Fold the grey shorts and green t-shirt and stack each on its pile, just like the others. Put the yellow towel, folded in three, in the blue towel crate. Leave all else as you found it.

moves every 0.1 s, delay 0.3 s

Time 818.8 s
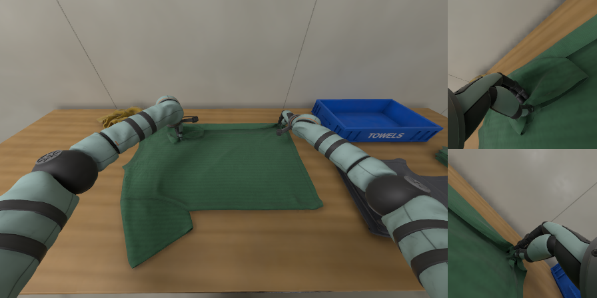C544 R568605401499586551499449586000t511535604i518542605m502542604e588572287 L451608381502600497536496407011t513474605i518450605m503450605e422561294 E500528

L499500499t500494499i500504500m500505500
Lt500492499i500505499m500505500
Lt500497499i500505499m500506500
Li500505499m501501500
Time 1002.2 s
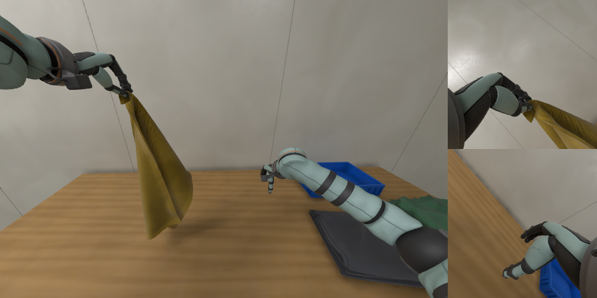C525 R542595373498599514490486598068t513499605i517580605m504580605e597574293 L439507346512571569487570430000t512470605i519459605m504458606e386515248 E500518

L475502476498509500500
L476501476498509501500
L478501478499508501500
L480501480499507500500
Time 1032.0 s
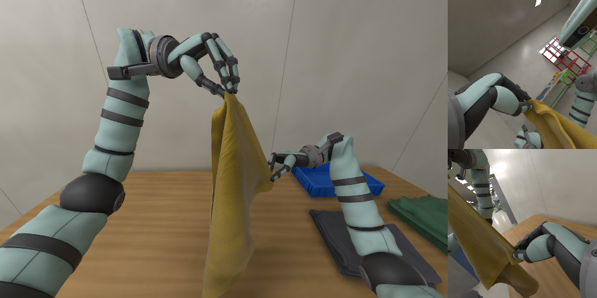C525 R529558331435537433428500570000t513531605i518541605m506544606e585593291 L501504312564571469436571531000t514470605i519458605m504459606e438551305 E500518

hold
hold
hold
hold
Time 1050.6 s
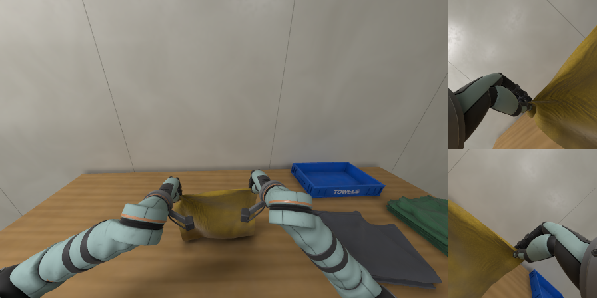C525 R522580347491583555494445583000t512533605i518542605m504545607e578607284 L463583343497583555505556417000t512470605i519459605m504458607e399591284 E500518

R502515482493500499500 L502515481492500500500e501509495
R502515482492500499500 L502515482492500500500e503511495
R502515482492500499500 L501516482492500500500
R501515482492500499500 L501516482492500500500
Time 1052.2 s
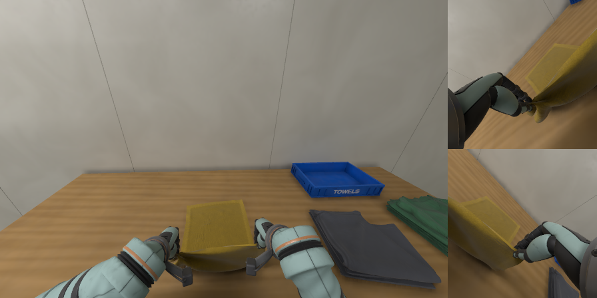C525 R524607319494599513493486599000t512533605i518541605m504545607e567625268 L465610315499599514507514401000t512471605i518460605m502459607e403607275 E500518

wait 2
R501503499499500500500 L501503498499499500500
R501507498 L501507497
R502509498499500500500 L501510496499500500500
R502510499498500500500 L501511496498501500500
R501512499498500500500 L501512498497500500500
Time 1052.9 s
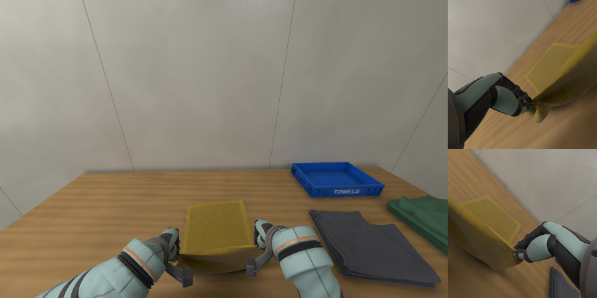C525 R524608319494599512493487599000t512533605i518541605m504545607e568625267 L465611315499599513507513401000t512471605i518460605m502459607e403607275 E500518

R501514499497500500500 L500514499497500500500
R501514502495500500500 L500514502495500500500
R501513507493500500500 L500513506493500500500
R501513512492500499500 L500512510492500500500t505467484
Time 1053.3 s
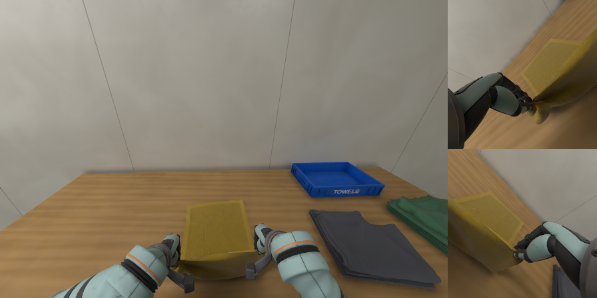C525 R524613319494599510493490599000t512533605i518541605m504545607e572626265 L466617314500599510507510401000t512471605i518460605m502459607e403610272 E500518

R500512516492500499500e502493511 L500511514492500499500
R500511518492500500500 L499510515492500499500
R500511517492500500500 L499509515492500500500
R499510516493500500500 L499508514493500500500
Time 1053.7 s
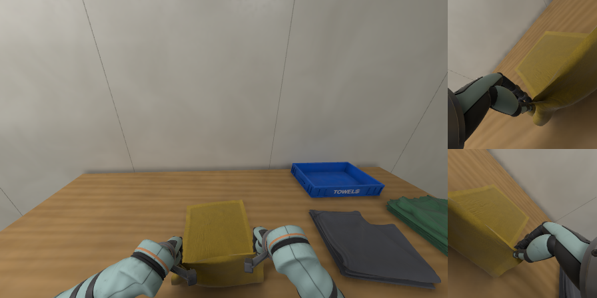C525 R525620322495600500493500600000t513533605i518541605m504545606e573625266 L466624316500600501507501400000t511471605i518460605m502459607e403610272 E500518

R499509516493500499500 L499507514493500499500
R500509517493500499500 L499507515493500499500
R500509517493500500500 L498507516493500499500
R499510517493500500500 L499507515493500499500
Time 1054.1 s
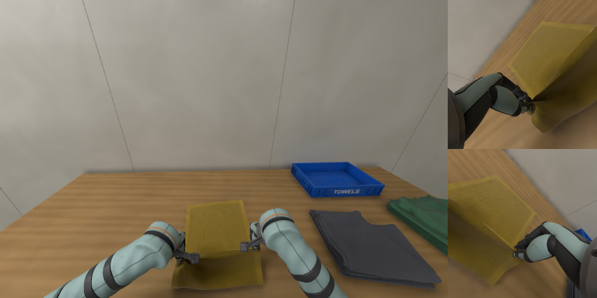C525 R524626329496599488494512599000t513533605i518541605m504545606e573622270 L465629323500599488507488401000t511471605i518460605m502459607e404609274 E500518

R499511516493500500500 L499508515492500500500
R500510516493500500500 L499509514493500500500
R500510516493500499500 L499508514493500499500
R500510514494500499500 L499508513494500499500
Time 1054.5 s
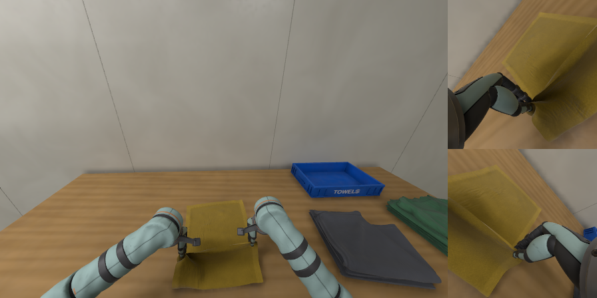C525 R524631336497597476494524597000t513533605i518541605m504545606e570618276 L465633329502597477507477403000t511471605i518460605m502459607e407608277 E500518

R500510512495500500500 L499508512495500500500
R500509511495500500500 L499507511495500500500
R500508510496500500500 L499506509495500499500
R500506508497500500500 L499504507496501500500
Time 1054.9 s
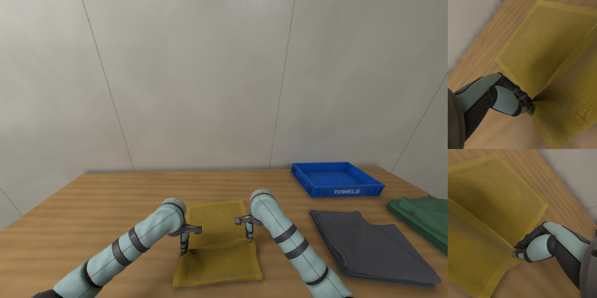C525 R523636343497594465494535594000t513533605i518541605m504545606e567614281 L465637335503594466507466406000t511471605i518460605m502459607e410607280 E500518

R500504506497500500500 L499503505497501500500
R501501503 L500501503
R501499500
hold
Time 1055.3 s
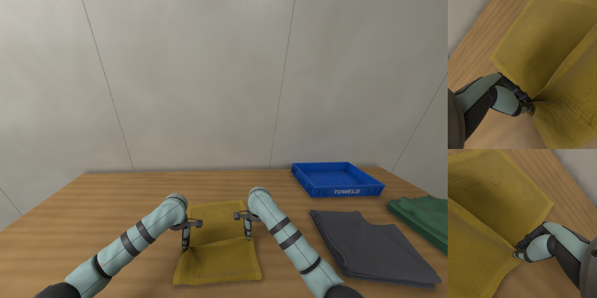C525 R523640348497591459494541591000t513533605i518541605m504544606e565611284 L464641340503591459507459409000t511471605i518460605m502459606e414605283 E500518

hold
hold
R500499503 L500499501
R500501506499500499500 L499500502499500500500
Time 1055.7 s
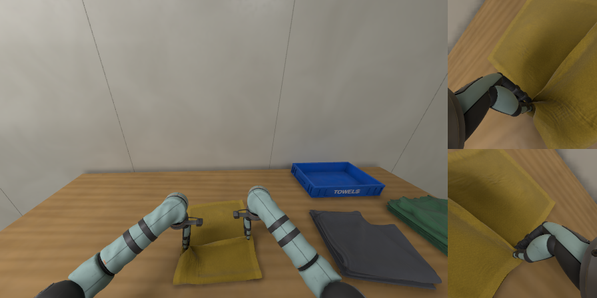C525 R523641348497590457494542590000t513533605i518541605m504544606e564610285 L464642341503590458506457410000t511471605i518460605m502459606e415605284 E500518

R500501508498500499500 L499501503498500500500
R499502509498500500500 L499501503
R499502510499500500500 L499501503499500500500
R499502509499500500500 L499501503498500500500
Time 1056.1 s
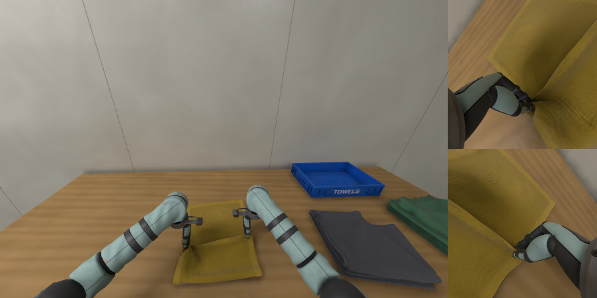C525 R523642350498590457494543590000t513533605i518541605m504544606e563609286 L464642341503590457506457410000t511471605i518460605m502459606e415605284 E500518

R500501508499500500500 L500501503
R500501506499500500500 L500500502499500501500
R500500503
R501498500
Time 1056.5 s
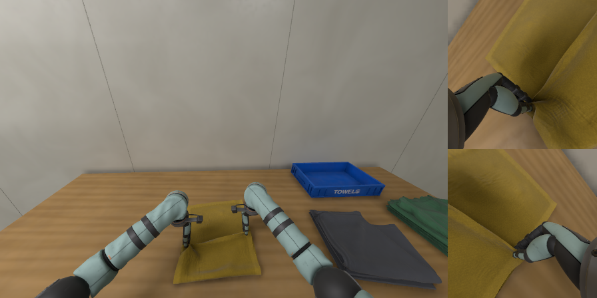C525 R522644355498589454494546589000t513533605i518541605m504544606e561604290 L464643343503589454506454411000t511471605i518460605m502459606e417605285 E500518

L500498499
hold
Rt504531484i497480489 L500499499i496520489
Rt503521490i498488494m500494496 Lt504476490i498512494m501506495
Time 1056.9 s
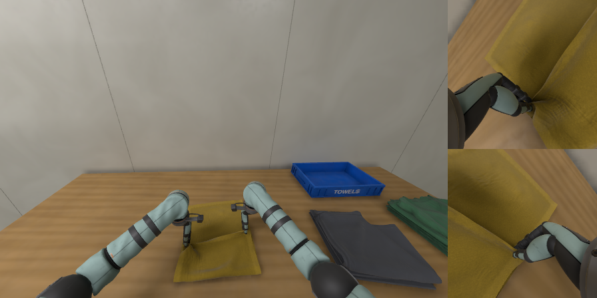C525 R522644356498588453494547588000t513533605i518541605m504544606e559602291 L464644344503589454507453412000t511471605i518460605m502459606e417604285 E500518

Rt501502497i500504499m499506498 Lt502494497i499495500m501491500
Rt500489499i500515500m499513499 Lt501507500i500483501m501487500
R501498499t500486500i499517501m500514500 Lt502510499i500482500m502485499
Rt500486501i498515500 Lt502511500i500484499m501488498
Rt500493500i499507500m500504500 Lt501506500i500493500m500494499
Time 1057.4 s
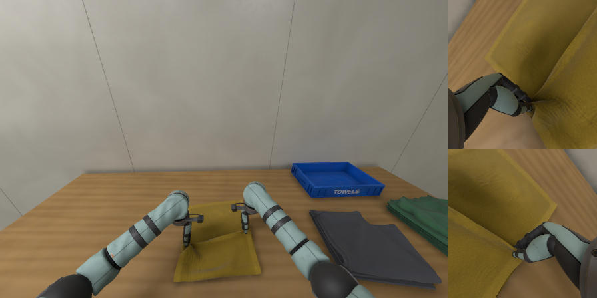C525 R522644356498588453494547588000t513533605i520542605m504546605e559602291 L464644344503589454507454412001t511471605i517459605m502456606e418604286 E500518

Rt500498500i499501500 Lt500502500i500499500m500498500
Ri500499500
Rt500501500 Lt500499500
hold
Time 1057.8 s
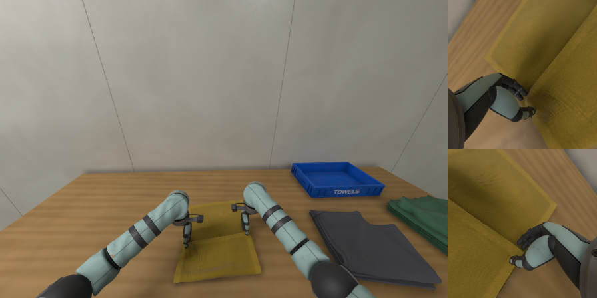C525 R522644357498588453494547588027t513519604i518560605m504559605e559602291 L464644344503589454507454412027t513480604i518440605m504441605e417604286 E500518

hold
hold
L500498499
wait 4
R501498499 L501498499
hold
R501498499
hold
hold
hold
R500493503501499499500 L499493504501500499500
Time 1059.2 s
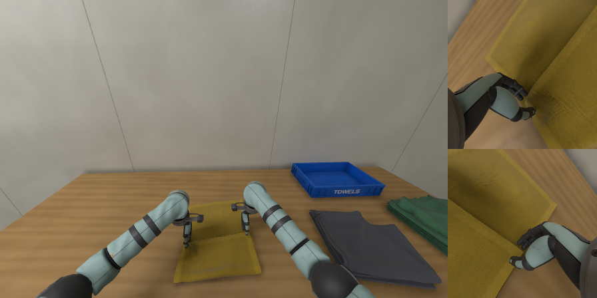C525 R522644357498588453494547588026t513520604i518559605m503559605e559602291 L464644344503589454507454412026t513480604i518441605m504441605e418604286 E500518

R500486509503499499500 L498487509503500499500
R500482514506499499500 L496482514506501500500
R500479517508499499500 L495479518508501501500
R499478517510500500500 L495479519509500501500
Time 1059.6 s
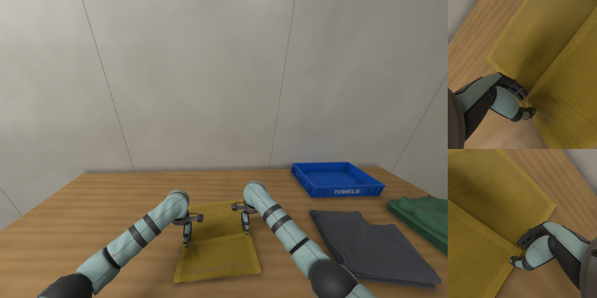C525 R522643358499589454494546588026t513520604i518559605m503559605e559601292 L464643345503589454506454411026t513480604i518441605m504441605e418604286 E500518

R500479517511500500500 L495480520510500500500
R501480517511499499500 L495480521512500500500
R501481517511499499500 L495481521512500501500
R501482517512500500500 L494482521511500501500
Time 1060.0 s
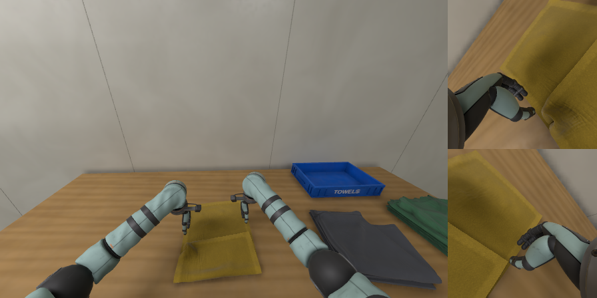C525 R522635366500593464494536593026t513520604i518559605m503559605e559597295 L462635353502593464506464407026t513480604i518441605m504441605e417600288 E500518

R502483517512500500500 L494483521511500501500
R502486514509500500500 L496486518510500501500
R501490509507500500500 L497489514507500500500
R501494504 L498493507504500500500
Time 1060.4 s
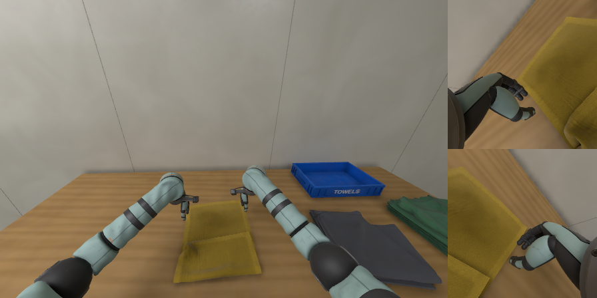C525 R522627375501598481493519598026t513520604i518559605m503559605e560593296 L459627364502598480506480402026t513480604i518441605m504441605e417596290 E500518

L499497501
hold
hold
R501499498 L501499498
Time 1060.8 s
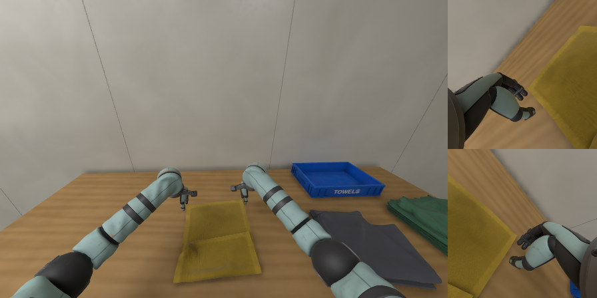C525 R523623380501600491493509599026t513520604i518559605m503559605e560592297 L457623371501600490506490401026t513480604i518441605m504441605e416594291 E500518

R501505499e497507501 L501505499e505510501
R500514499e494521502 L500514499e506522502
R500523499e493532502 L500522499499500500500e505530503
R500526500e493534502 L501525500e504532503
R500523499500500500500e494532502 L501523500e503531503
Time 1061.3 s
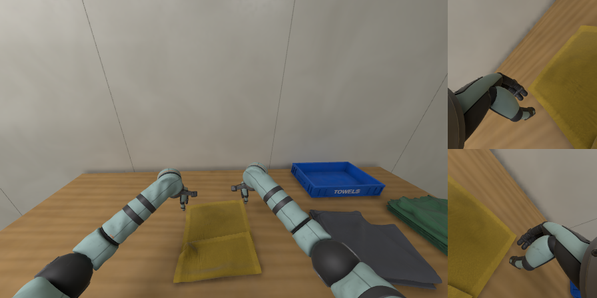C525 R523624380501600491493509599026t513520604i518559605m503559605e560592297 L457624371501600491506491401026t513480604i518441605m504441605e417595291 E500518

R500517498e494530503 L500518498e502528504
R501514498e494529503 L500514498e501527505
R500512498e492530504 L500511498e502527506
R500505498e489526504 L501505499501500500500e503524507
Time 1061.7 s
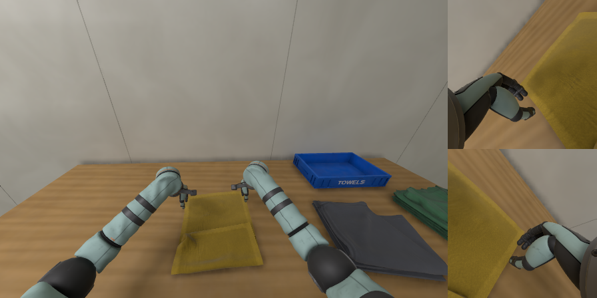C528 R523625374501600490493510599026t513520604i518559605m503559605e558597291 L457625365501599490506490401026t513480604i518441605m504441605e418599286 E500518

R500497498501500500500e491512502 L501498499e504511504
R500495498e496500500
hold
hold
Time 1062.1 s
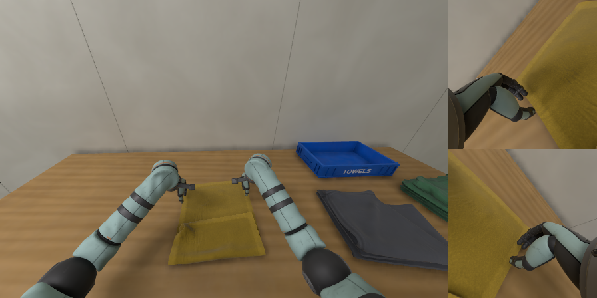C531 R523620368501600490493510599026t513520604i518559605m503559605e554600286 L457620358501600491506491401026t513480604i518441605m504441605e418600282 E500518

hold
R500501508501500500500t500497500i500503500m500503500e504491507 L500501508501499501500t500503500i500497500m500497500
R499501516502500500500e508484511 L499501515503498501500
R499502521503500500500e504481512 L498501520504497501500
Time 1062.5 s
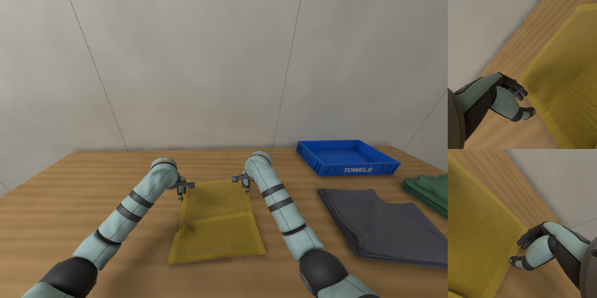C531 R523618367501600491493509599026t513520604i518559605m503559605e553600286 L457619358501600491506491401026t513480604i518441605m504441605e419600282 E500518

R498502524505500501500e497479512 L498500523505497501500
R498501525505500501500 L498501524505497500500
R498501524505500500500 L498501524505497500500
R498501521504500500500 L499501521504498501500
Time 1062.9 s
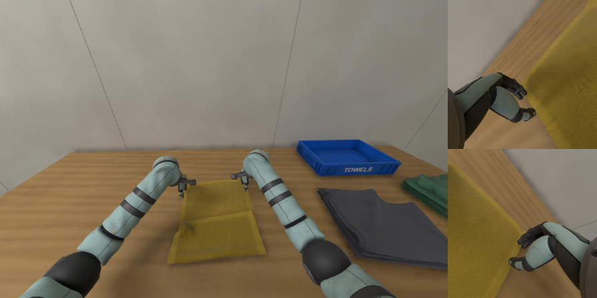C531 R522619374501600494493506600031t513518604i518561605m503562605e555594289 L457619364500600494509494401031t513482604i518439605m503439605e421598284 E500518

R498501517504500501500 L499501516504498501500
R499499509 L499499508
hold
hold
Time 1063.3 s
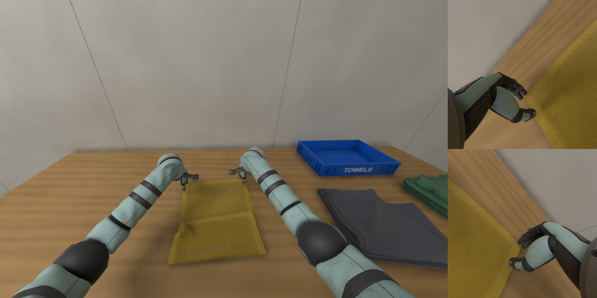C531 R521621385501600500493500600032t513517604i518562605m503562605e551584294 L456621376500600500513500401032t513483604i518438605m503438605e425593288 E500518

hold
R501499497
hold
R501503496 L501504499
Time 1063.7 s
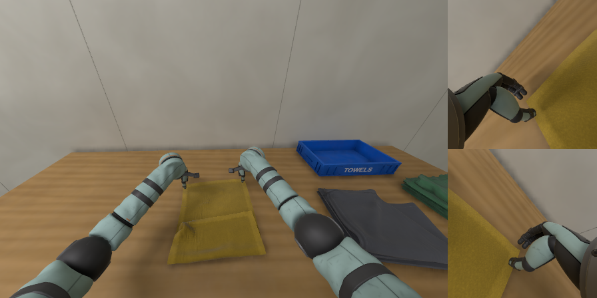C531 R521621388500600502493498600032t513517604i518562605m503562605e550581295 L455621378499600502514503401032t513483604i518438605m503438605e425593288 E500518

R501510494 L501512498
R501511493501500500500 L501512498500500499500
R501505495 L501505498
hold
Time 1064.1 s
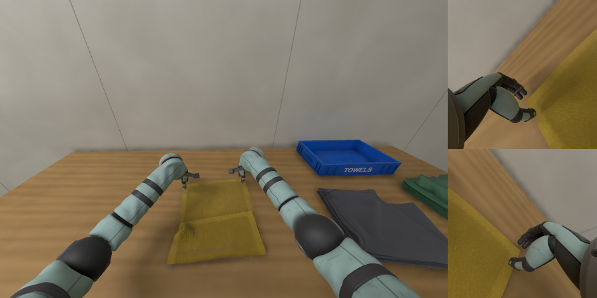C531 R521622388500600502493498600032t513517604i518562605m503562605e550582294 L455622378499600503514503401032t513483604i518438605m503438605e425593288 E500518

hold
hold
hold
hold
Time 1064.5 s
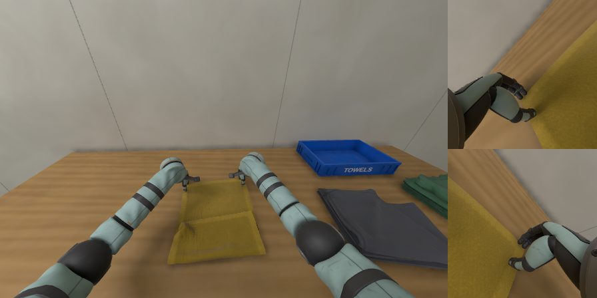C531 R521625387500600503493497600032t513517604i518562605m503562605e551585293 L456625378500600502514502401032t513483604i518438605m503438605e425594287 E500518

R501498497
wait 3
L500499499
R500500498 L500501499
L500501498
R501499497 L500501498
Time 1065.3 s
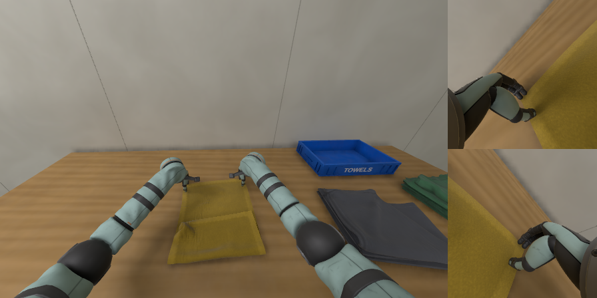C531 R521625387500600503493497600032t513517604i518562605m503562605e551585293 L456625378500600502514502401032t513483604i518438605m503438605e425594287 E500518

R501500497 L500501499
R501501498
R500501498
R500501498 L500501499
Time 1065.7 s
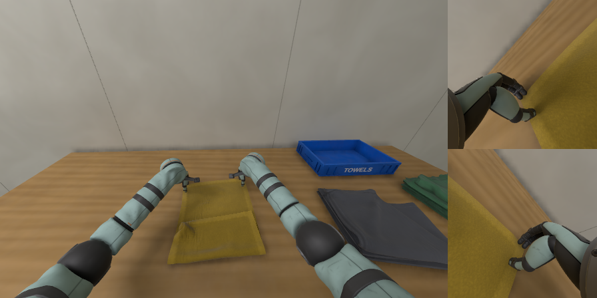C531 R521626387500600503493497600032t513517604i518562605m503562605e551585293 L456626378500600502514502401032t513483604i518438605m504438605e425594287 E500518

hold
R501501498
Lt499501500
Rt500499501
Lt499501501
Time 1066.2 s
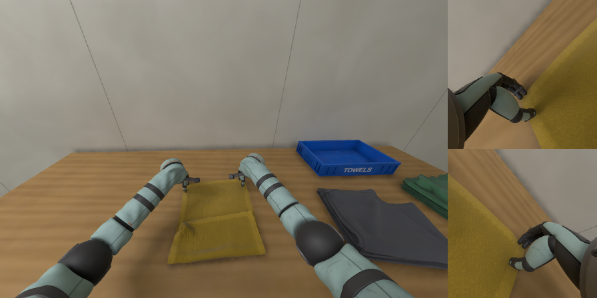C531 R521627387500600503493497600032t513518604i518562605m503562605e551585294 L456627378500600502514502401032t513483604i518438605m504438605e426594288 E500518

hold
Lt499502501
Rt500505500i500495500m500495500 L500501498t500496500i500504500m500505500
R501501497t500506500 Lt500495500
R501501496i500495500 L500501497t500495500i500504500m500505500
R501501497t500506500i500494500m500495500 L501501497t500494500i500504500m500505500
R501501497t500506499i500494500m500495500 L501501498t500495500i500504500m500505500
R501502497t500506499i500494499 L500501498t500495500i500505500m500505500
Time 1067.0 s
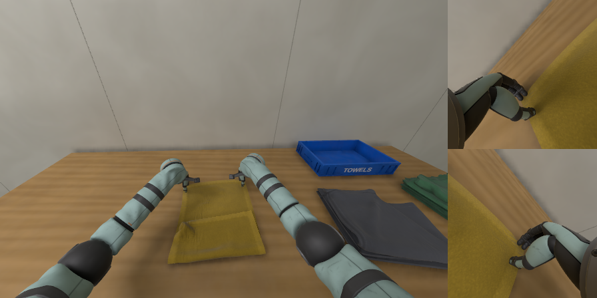C531 R521627387500600503493497600025t513520605i518558605m503558605e551585294 L456627378500600502514502401026t513480605i518441605m504442605e426595288 E500518

R501502497t500506499i500494499m500495500 L500502497t500494499i500505500m500505500
R501501496i500495500m500495500 L500502497t500493499i500505500m500505500
R501501496t500504500m500495500 L500501497i500505500m500505500
R501502497t500504500i500496500m500495500 Li500505500m500505500
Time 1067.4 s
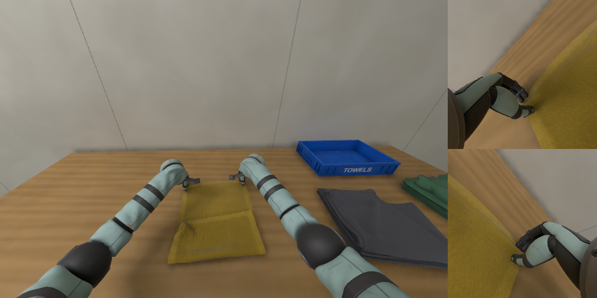C531 R521627386500600503493497600014t512525604i518551605m503553605e551587293 L456627377500600502514502401016t513476605i518446605m504448605e425595288 E500518

R501502497t500504500i500494500m500495500 L500502497t500496500i500505500m500505500
R501502496t500505500i500494500m500495500 Lt500496500i500505500m500505500
Rt500505500i500493499m500495500 L500501497t500496500i500506500m500506500
Rt500506500i500497499m500494500 Lt500495500i500507499m500506499
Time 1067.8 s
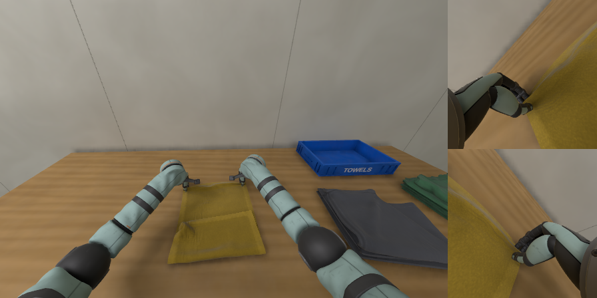C531 R521627385500600503493497600006t512529605i518547606m503547605e552588292 L456627376500600503514503401005t513471604i518452605m504453605e425596287 E500518

Rt500503499m500493499 L500502499t500494500i500508498m500502499
R501502497t500509497i499492497m500496498 Lt501492498m500505498
Rt502521492i498484493m501492495 Lt502480492i498515494m501509496
Rt504532486i497479490m501490494 Lt503470485i497522489m501513493
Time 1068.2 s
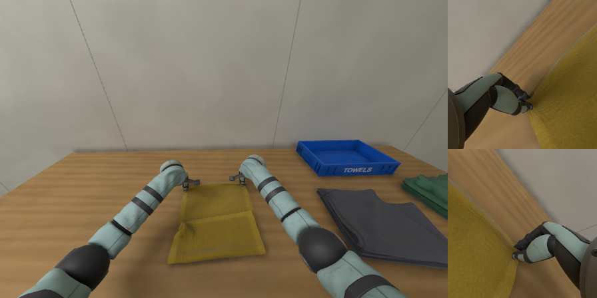C531 R521626385500600503493497600002t513530606i518545606m503544607e553589292 L456626376500600503514503401001t513470605i518455606m503456607e424596286 E500518

Rt504535483i497477488m501489493 Lt504467483i496523488m501513493
Li495521489
hold
hold
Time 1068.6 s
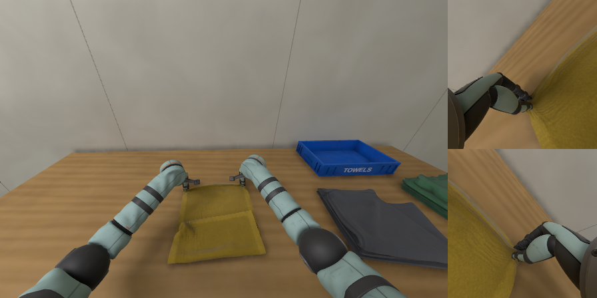C531 R521626384500600503493497600000t513531605i519543606m502541605e553589292 L456626376500600503514503401000t513469605i519458606m504458606e424596287 E500518

hold
R499496498m498489494 L499496497501501501500
R499490496502500500500 L499490495502501501500
R500485494503500501500 L500485493503501500500
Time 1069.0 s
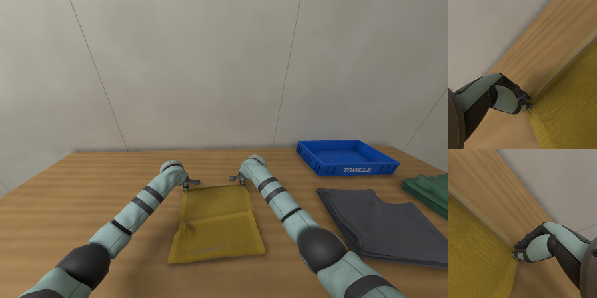C531 R521626384500600503493497600000t514531605i519543606m506542605e553589292 L456627376500600503514503401000t512469605i518457606m503459606e424596287 E500518

R501482493503500501500 L501482492503501501500
R501483493503500500500 L501483492503500501500
R501486494502500500500e506499501 L500486493502500500500
R500492497 L500492496501501500500
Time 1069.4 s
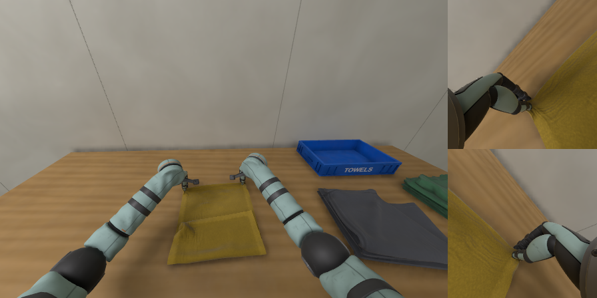C531 R521622382499600506493494600000t514531605i518543606m505542606e554591290 L456622373499600506512506401000t512469605i518457606m503459606e423597284 E500518

R500497499
hold
hold
hold
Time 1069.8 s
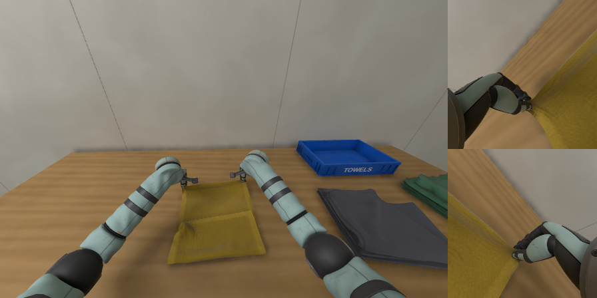C531 R521618382499600508493492599000t514531605i518543606m505542606e557592290 L456618372499600508511509401000t512469605i518457606m503459606e421598284 E500518

hold
hold
R500499499
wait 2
R501495496501500500500 L501494496501500500500
R501491492502499500500 L501490493502501500500
R501487490503499501500 L501488491503501501500
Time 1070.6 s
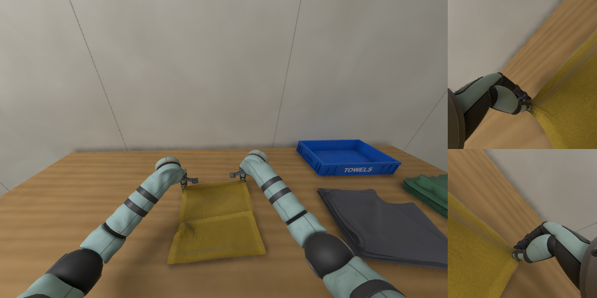C531 R521618382499600508493492599000t514531605i518543606m505542606e556592290 L456618372499600508511508401000t512469605i518457606m503459606e421598284 E500518

R501486488504499501500 L501487489503501501500
R502486486504499500500 L501486488503501500500
R502485485504499500500 L501485487504501500500
R502485483504499500500 L502486484504502500500
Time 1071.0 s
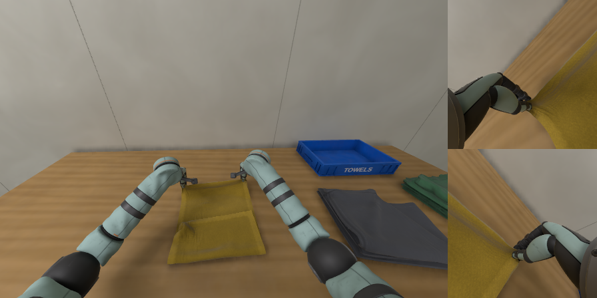C531 R521614379499599512492488599000t514531605i518543606m505542606e558595289 L457614369498599512510512401000t512468605i518457606m503459606e420598283 E500518

R502486481504499500500 L502487482504502500500
R502487479505499501500 L502487480505502501500
R502488478505498501500 L502489479505503501500
R503490477505497500500 L502490478505503500500
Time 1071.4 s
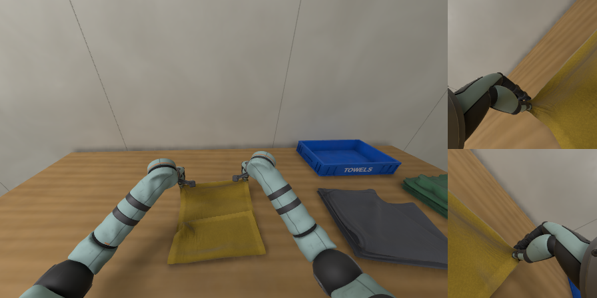C531 R522608372498598518491482598000t514532605i518543606m505542606e561600285 L457608363499598518508518402000t512468605i518457606m503459606e417601280 E500518

R503491476505497501500 L502491477505503500500e489505490
R502492475505498501500 L503493476505503500500
R502493474505498501500 L503494476505503500500
R503495474505497501500 L502495476505504500500
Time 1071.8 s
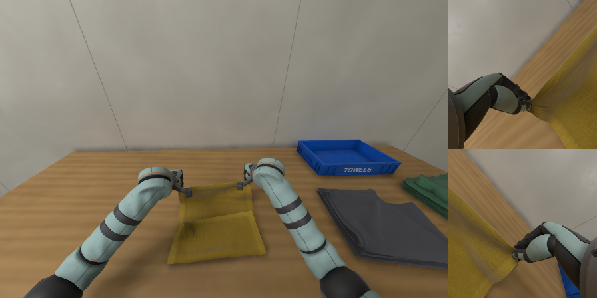C531 R523604363497596526488474596000t514532605i518543606m505542606e564607280 L458604354499596526504526404000t512468605i518457606m503459606e413605276 E500518

R503497475504497500500e512511485 L502497476505504500500
R502500475504497500500e513511484 L502500477504503500500
R502504475504496501500 L503503477504503500500
R503506476504496501500 L503506477504504500500
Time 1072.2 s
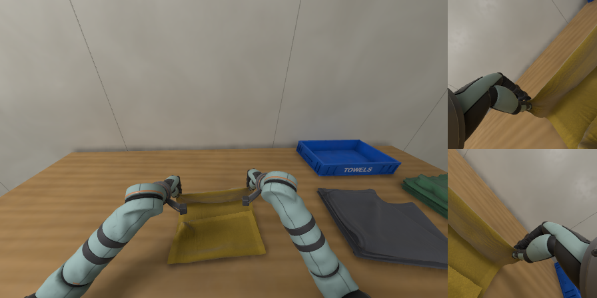C531 R524601352494594534484466593000t514532605i518543606m505542606e568614273 L459602344501594534499534406000t512468605i518457606m503459606e409608270 E500518

R504508476505497501500 L502507477505504500500
R503510476505497501500 L502508477505503500500
R502510477504497501500 L502509478504503500500
R502511479503497501500 L502510480503503500500
